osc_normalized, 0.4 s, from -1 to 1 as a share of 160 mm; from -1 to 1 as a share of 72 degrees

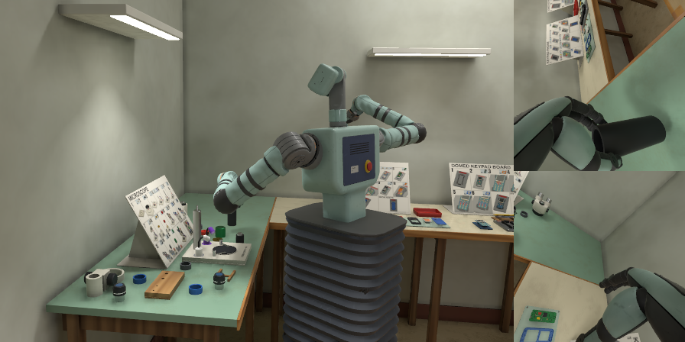R 303 -478 424, 0 0 -100, 100 6 0, 81, tips 13 -10 103, 18 89 104, 3 90 105. L 548 20 123, 61 -10 -78, 15 99 0, 34, tips 13 -12 104, 21 -60 105, 5 -58 105. Base. Camera -829 1377 631, 66 -73 -17, -74 -67 2

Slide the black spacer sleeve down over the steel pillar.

[0.000, 0.000, 0.000, 0.000, 0.000, 0.000, -1.00, 0.000, 0.000, 0.000, 0.000, 0.000, 0.000, 0.000, 0.000, 0.000, -0.014, 0.043, 0.071, 0.000, 0.000, 0.000, 0.52, 0.000, 0.000, 0.000, 0.000, 0.000, 0.000, 0.000, 0.000, 0.000, 0.000, 0.000, 0.000]
